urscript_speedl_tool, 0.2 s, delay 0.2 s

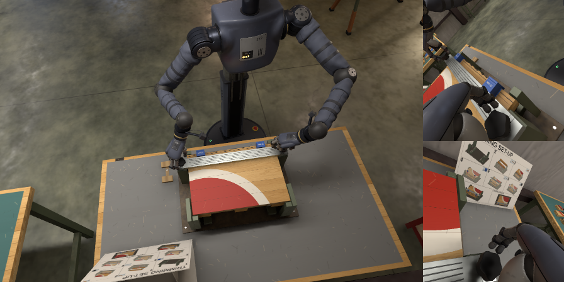R -197 1115 551, 0 100 0, -50 0 -86, 56, tips 15 11 124, 24 82 125, 7 82 125, -10 40 66, -21 39 59. L 292 1116 617, 0 100 0, 98 0 -21, 56, tips 15 -11 124, 24 -82 125, 6 -82 125, -10 -41 66, -21 -39 59. Base. Camera 1339, -4 86 51, 100 5 0

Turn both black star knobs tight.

speedl(in_tool([0.090, 0.045, 0.000, 0.01, 0.00, -0.65]), a=5) # right
rq_move(105) # right
set_thumb([0.000, 0.000, 0.000]) # right
set_index([0.000, 0.000, 0.000]) # right
set_middle([0.000, 0.000, 0.000]) # right
set_ring([0.000, 0.000, 0.000]) # right
set_little([0.000, 0.000, 0.000]) # right
speedl(in_tool([-0.093, -0.044, -0.001, 0.04, 0.00, -0.65]), a=5) # left
rq_move(127) # left
set_thumb([0.000, 0.000, 0.000]) # left
set_index([0.000, 0.000, 0.000]) # left
set_middle([0.000, 0.000, 0.000]) # left
set_ring([0.000, 0.000, 0.000]) # left
set_little([0.000, 0.000, 0.000]) # left
set_base([0.000, 0.000, 0.00])
